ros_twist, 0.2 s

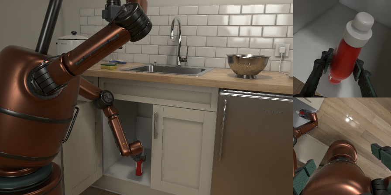R 438 -96 1073, 0 0 -100, 5 -100 0, 138. L 732 335 287, 34 68 -65, 89 -45 0, 48. Camera 120 -1316 1124, 36 91 -22, 93 -36 2

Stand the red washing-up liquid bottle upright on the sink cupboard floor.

right_twist: {linear: {x: 0.000, y: 0.000, z: 0.000}, angular: {x: 0.00, y: 0.00, z: 0.00}}
right_gripper: {position: 0.138}
left_twist: {linear: {x: 0.004, y: 0.002, z: -0.025}, angular: {x: 0.00, y: 0.00, z: 0.00}}
left_gripper: {position: 0.025}
